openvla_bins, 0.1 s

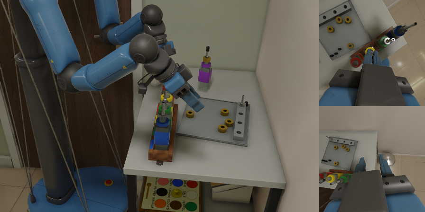R 105 -12 977, 65 59 48, 12 54 -83, 42. L 29 -103 1238, 24 95 22, -78 32 -54, 8. Base. Camera 807, 2 -84 -54

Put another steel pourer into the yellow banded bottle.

128 128 128 128 128 128 114 128 130 129 128 128 128 1 128 128 128
